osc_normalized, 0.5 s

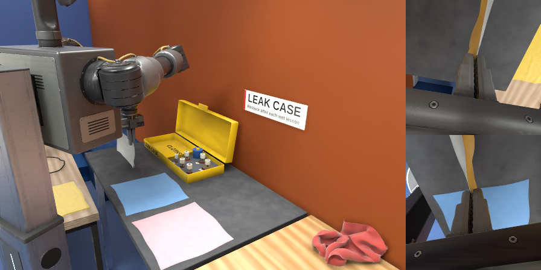R 396 68 960, 0 0 -100, 90 -44 0, 2. L 485 255 960, 0 0 -100, -90 44 0, 2. Base. Camera -450 -830 1427, 80 50 -34, 53 -85 1

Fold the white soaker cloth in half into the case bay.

[0.000, 0.000, 0.000, 0.000, 0.000, 0.000, 1.00, 0.000, 0.000, 0.000, 0.000, 0.000, 0.000, 1.00, 0.000, 0.000, 0.000]
